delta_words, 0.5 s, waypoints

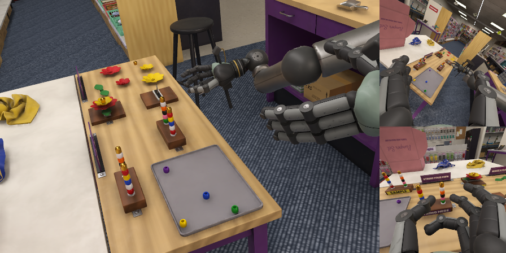R -61 521 1076, -96 18 -20, -21 -2 98, 28, tips 0 -24 145, 23 49 147, 0 22 147, -23 -22 98. L 134 235 449, -63 15 76, 66 -41 63, 126, tips 0 76 145, 23 -74 147, 0 -74 147, -23 -74 147. Base. Camera 668, -7 53 85, 99 12 0

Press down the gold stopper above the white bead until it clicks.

R right 46 up 14 away 11 tipaway 2 cw 1 tipright 8 open 1t500500500i500500500m500500500r500500500 L near 1 B500500500
